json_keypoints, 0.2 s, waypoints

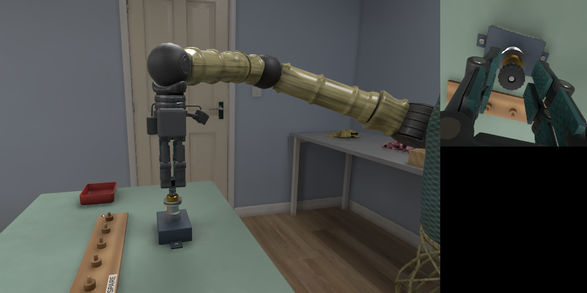R 865 -131 134, 1 -1 -100, 5 100 -1, 38. Camera 931 462 313, -28 -94 -19, -96 28 0
{"arm": {"points": [864.5, -130.0, 253.9, 863.6, -160.3, 134.2, 866.8, -102.1, 133.6]}}

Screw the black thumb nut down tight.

{"arm": {"points": [865.4, -131.2, 252.6, 873.1, -160.1, 132.7, 857.6, -103.9, 132.4]}}
